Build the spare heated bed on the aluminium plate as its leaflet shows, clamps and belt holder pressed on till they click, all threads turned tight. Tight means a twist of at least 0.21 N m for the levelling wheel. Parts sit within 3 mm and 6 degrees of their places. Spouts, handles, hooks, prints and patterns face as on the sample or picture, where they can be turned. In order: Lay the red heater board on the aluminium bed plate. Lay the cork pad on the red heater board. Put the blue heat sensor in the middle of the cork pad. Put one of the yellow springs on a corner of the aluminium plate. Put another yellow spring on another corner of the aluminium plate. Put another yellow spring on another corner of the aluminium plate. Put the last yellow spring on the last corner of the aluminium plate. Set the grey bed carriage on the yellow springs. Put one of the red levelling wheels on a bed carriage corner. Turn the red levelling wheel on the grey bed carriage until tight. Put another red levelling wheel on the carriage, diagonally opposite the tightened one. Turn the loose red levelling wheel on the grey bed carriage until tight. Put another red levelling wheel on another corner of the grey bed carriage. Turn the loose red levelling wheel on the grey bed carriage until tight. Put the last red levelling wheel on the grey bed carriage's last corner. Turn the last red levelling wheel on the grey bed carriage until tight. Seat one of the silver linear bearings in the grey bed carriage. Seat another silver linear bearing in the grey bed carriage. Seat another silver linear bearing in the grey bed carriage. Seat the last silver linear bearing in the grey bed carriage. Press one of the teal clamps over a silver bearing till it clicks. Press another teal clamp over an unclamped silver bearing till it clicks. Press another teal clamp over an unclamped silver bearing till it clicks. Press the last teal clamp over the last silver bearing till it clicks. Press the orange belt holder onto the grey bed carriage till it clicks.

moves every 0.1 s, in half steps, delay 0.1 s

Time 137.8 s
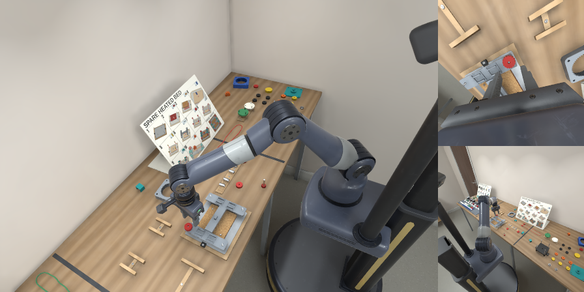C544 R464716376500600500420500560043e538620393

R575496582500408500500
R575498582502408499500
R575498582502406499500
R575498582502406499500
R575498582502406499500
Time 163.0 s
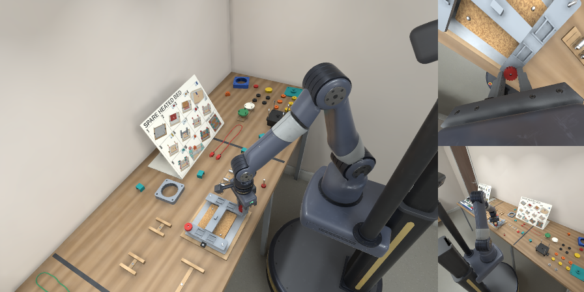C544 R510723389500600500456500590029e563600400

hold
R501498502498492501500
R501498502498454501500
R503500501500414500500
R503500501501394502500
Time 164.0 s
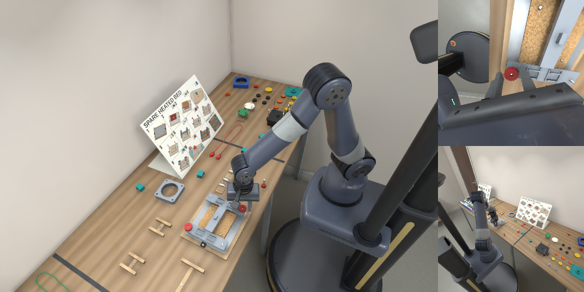C544 R510723389500600500400500495037e563600400

R503498501500390500500
R503498501501390502500
R501498502500390500500
R501500502500390500500
R501500502500390500500
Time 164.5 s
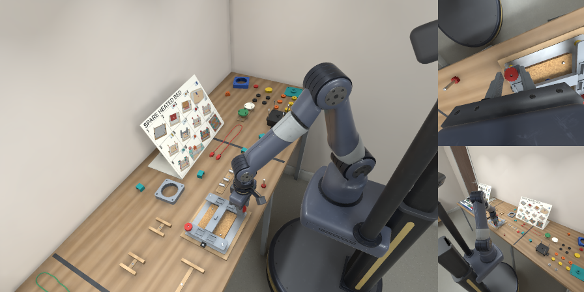C544 R510723389500600500454500411037e563600400

R503498501500392500500
R503498501501392502500
R503498501501390502500
R502500499502390499500
R500500500502390499500
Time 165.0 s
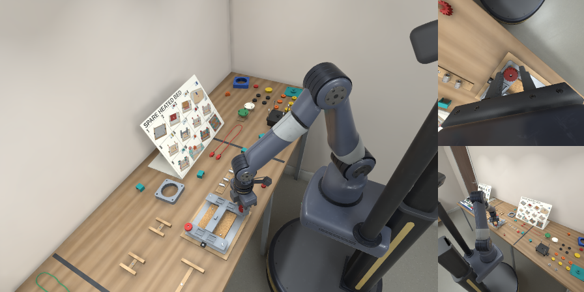C544 R510723389500600500552500415037e564600400

R501498502501392502500
R501498502501390502500
R503498501500388500500
R503500501502390499500
R501500502501390502500
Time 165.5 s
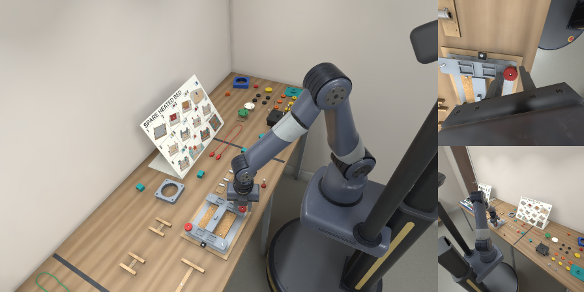C544 R510723389500600500600500502037e563600400

R501498502500392500500
R503498501500390500500
R503500501501392502500
R503498501501392502500
R500498500502398499500
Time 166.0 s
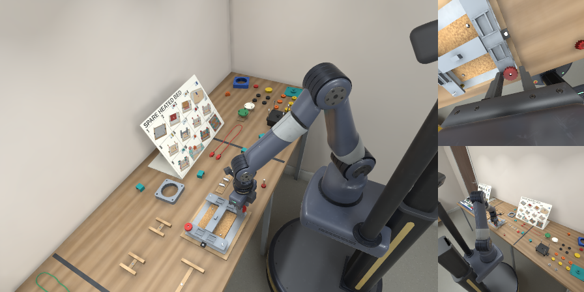C544 R510723389500600500550500587037e563600400

R500498500500436500500
R501500502500476500500
hold
R503500501500500500463
hold
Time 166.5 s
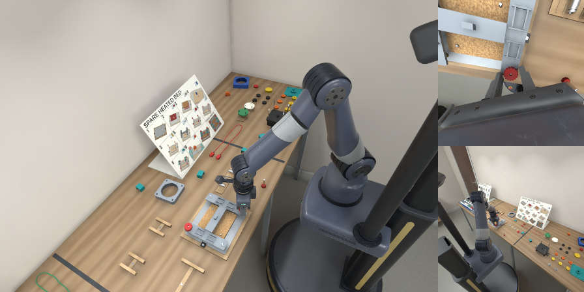C544 R510723389500600500502500600037e563600400

hold
hold
R502498499500508500500
R502498499500546500500
R502498499498588501500
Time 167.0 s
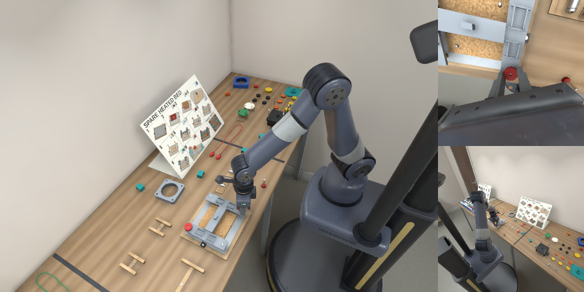C544 R510723389500600500504500600028e563600400

R503498501498608501500
R503498501498610501500
R503498501498608501500
R503498501498610501500
R503498501498610501500
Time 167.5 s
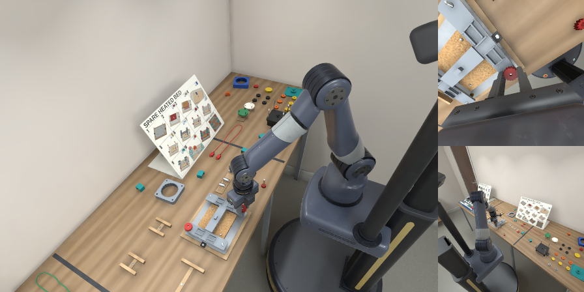C544 R510723389500600500583499556028e563600400

R503498501498610501500
R503498503498610501500
R503498503498612501500
R505498502498610501500
R505498502498610501500
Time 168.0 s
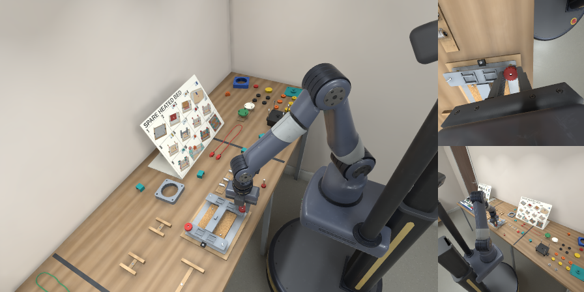C544 R509723389500600500590500457028e563600400

R505498502500610500500
R505498502500610500500
R507498502500610500500
R506498500497610499500
R506498500497610499500
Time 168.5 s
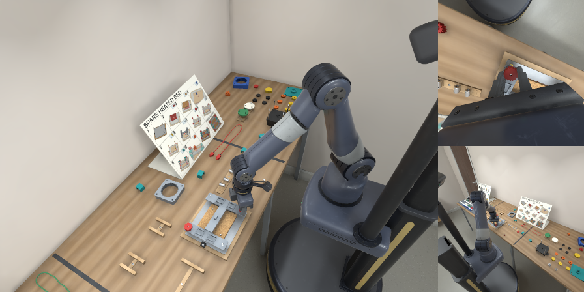C544 R509723389500600500509500400028e563600400

R506498500497610499500
R506496500497610499500
R506496500498612501500
R506496498496608501500
R506496498496610501500
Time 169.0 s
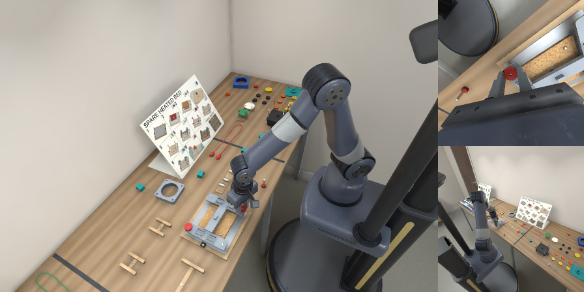C544 R509723389500600501419501442028e563600400

R506496498496610501500
R504496499496610501500
R504496499498610501500
R504496499498612501500
R503496497498610501500
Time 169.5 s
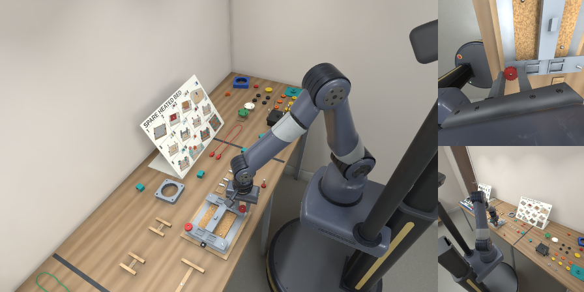C544 R510723389501600501408500540028e563600400

R502496499499602503500
R502496499499564503500
R502496499499524503500
hold
hold
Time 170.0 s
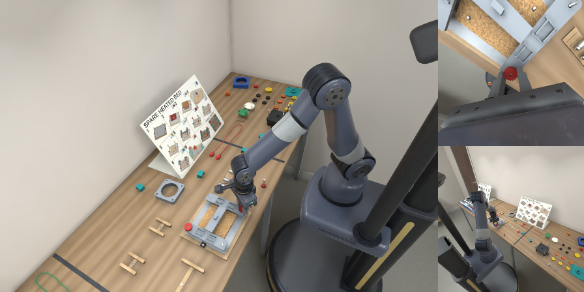C544 R510724389500600500456500590028e563600400

R502496499500498500510
R502496499500498500509
hold
hold
R501500502498492501500
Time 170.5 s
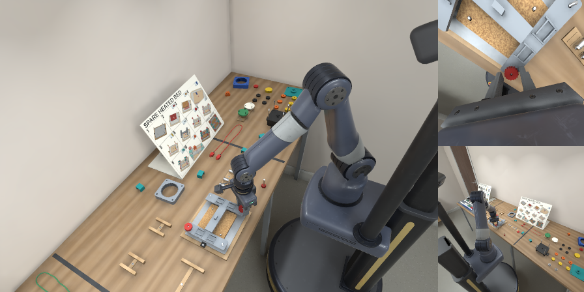C544 R510723389500600500456500590037e563600400

R501500502500456500500
R503498501501418502500
R502498499501400502500
R503498501500396500500
R501500502500396500500
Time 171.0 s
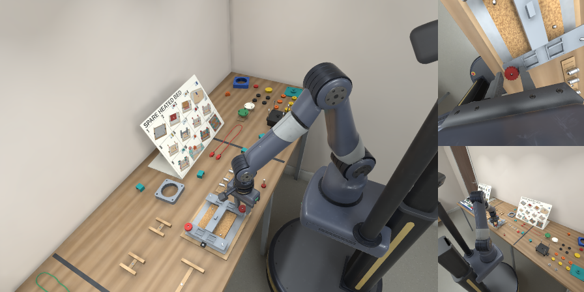C544 R510723389500600500417500556037e564600400

R501500502500396500500
R503498501502396499500
R503498501500396500500
R500498500500396500500
R501500502501398502500
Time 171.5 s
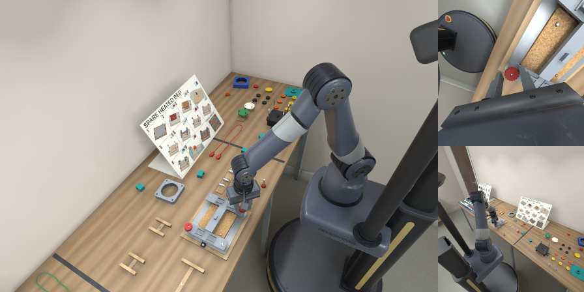C544 R510723389500600500408500462037e563600400

R503500501501396502500
R503498501500394500500
R501498502502398499500
R501498502502396499500
R502498499500394500500
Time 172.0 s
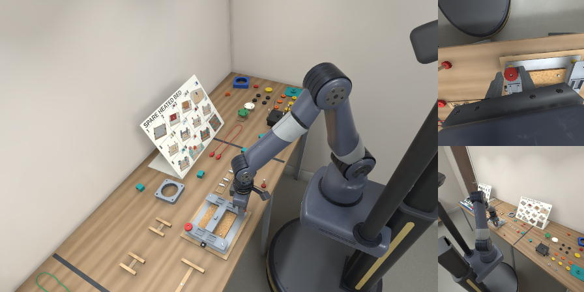C544 R510723389500600500479500402037e563600400

R502500499500402500500
R501500502500440500500
hold
hold
R503498501501500502463
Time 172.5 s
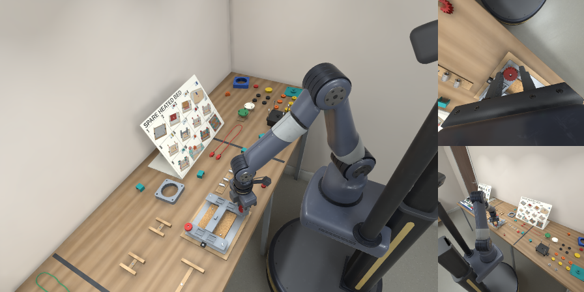C544 R510723389500600500544500410037e563600400

hold
R503498501500500500500
hold
R502498499500508500500
R502498499497546499500
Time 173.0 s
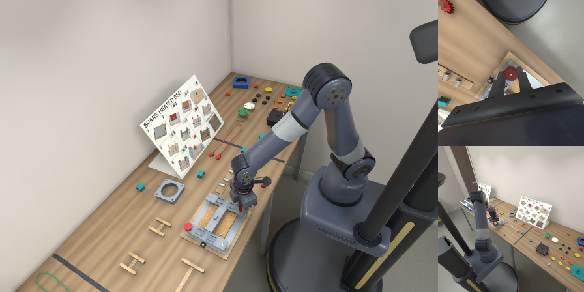C544 R510723389500600500545500410028e563600400

R502498499497588499500
R502498499497606499500
R502498499498608501500
R502498499498610501500
R503498501496612501500
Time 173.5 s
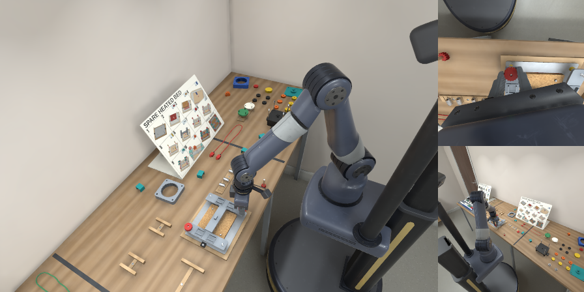C544 R510723389500600501473501404028e563600400

R503498501496610501500
R503498501496612501500
R503498501498612501500
R503498501498612501500
R503498501498612501500
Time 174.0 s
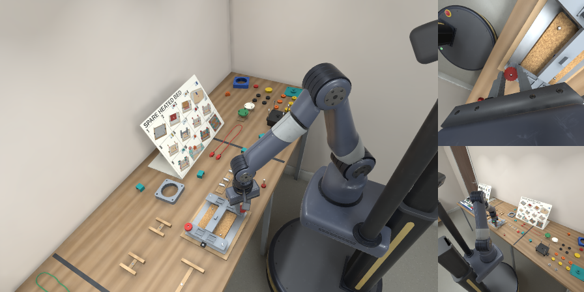C544 R509723389501600500403501474028e563600400

R503498501498612501500
R505498502500614500500
R505498502500608500500
R504498501500570500500
R504498501500528500500
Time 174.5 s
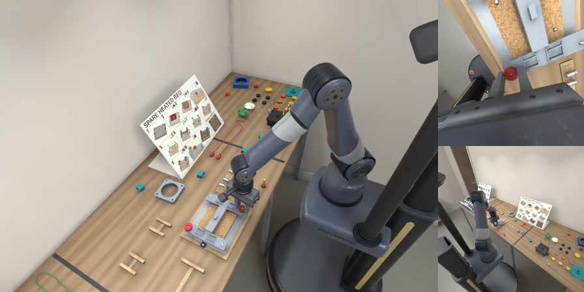C544 R509723389500600500426500568029e563600400

hold
hold
R504500501499502498510
R504500501499502498509
R504500501500500500500
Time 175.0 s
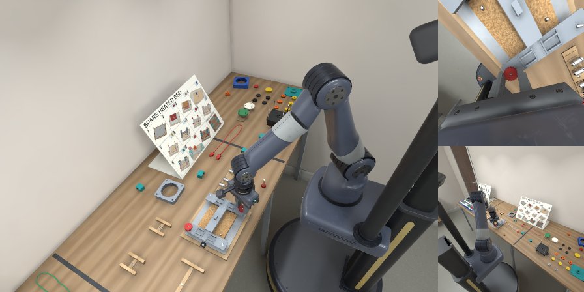C544 R509723389500600500435500576028e563600400

hold
R501496502
R501486502
R501472502
R502452499
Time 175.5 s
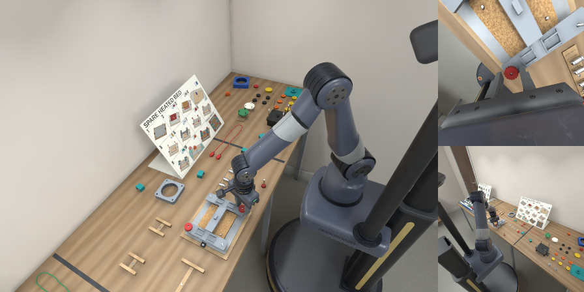C544 R510722389500600500435500576037e564599400

R503438501
R503446501
R501464502
R501484502
R503494501
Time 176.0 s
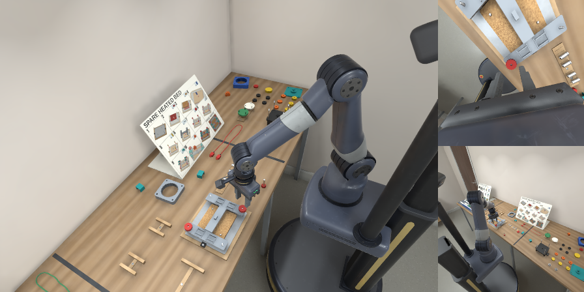C544 R510710389500600500435500576037e573596402

hold
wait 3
R501500502
R501502502
hold
hold
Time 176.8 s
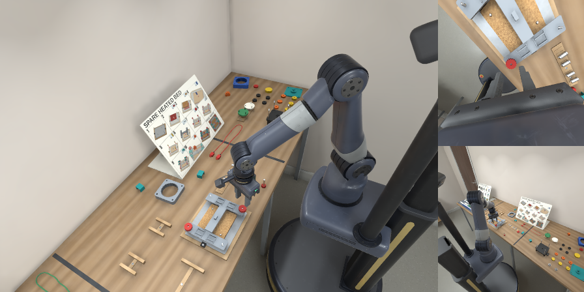C544 R510709389500600500435500576037e573596402

hold
B501496500
B503487500
B506474500
B509461500
R501498504 B511450500
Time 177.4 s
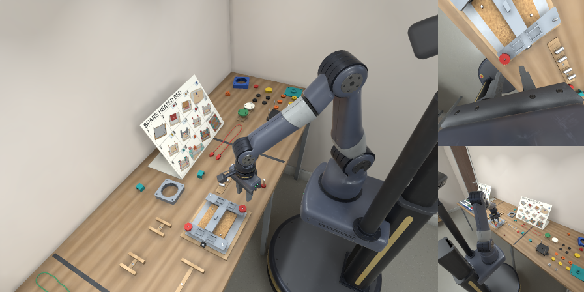C544 R512709396500600501435500576037e574595408

B512444501
B513441501
B513443500
B512447500
B510455500
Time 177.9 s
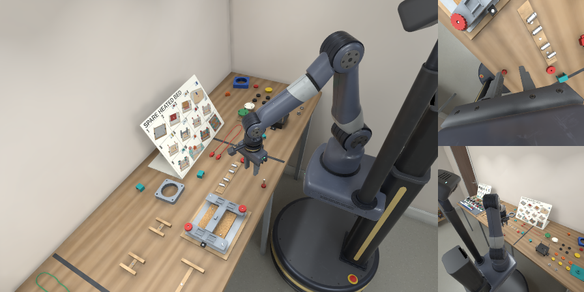C544 R521709427500600500435500576037e583596437

B508465500
B505478500
hold
hold
R501498497 B500500500
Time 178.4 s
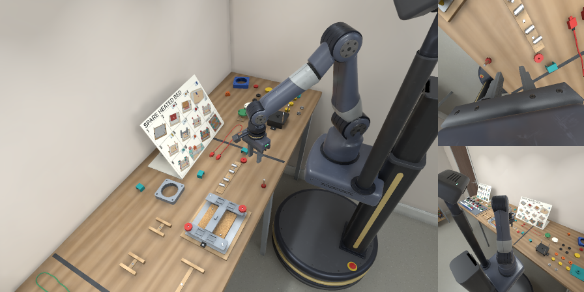C544 R525709440500600500435500576037e588596453

R501484502
R503468508500500500506
R505460526498502501500
R505462553499504503500
R509472582499508503500
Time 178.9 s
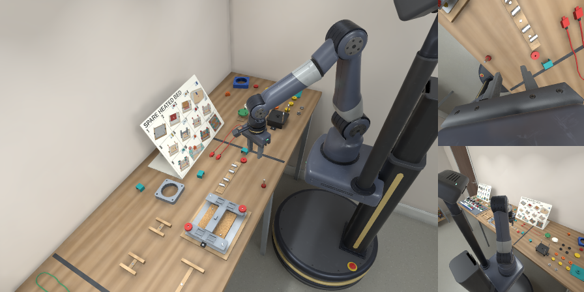C544 R525703443500600500436500577043e591594454

R511484600499510503500
R513494606498508501500
R511498608499508503500
R511498606501510502500
R511500608501510502500
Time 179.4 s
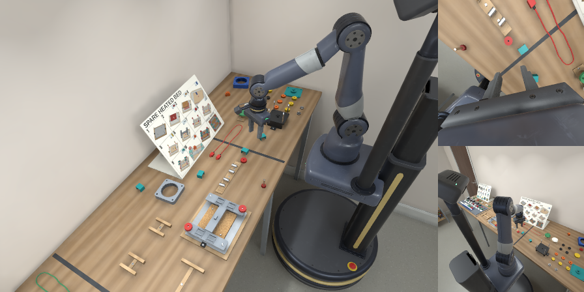C544 R528700470497600498442500582043e598592462

R513500606499508503500
R511500608499508503500
R511498606501510502500
R511500608501510502500
R511500608501508502500
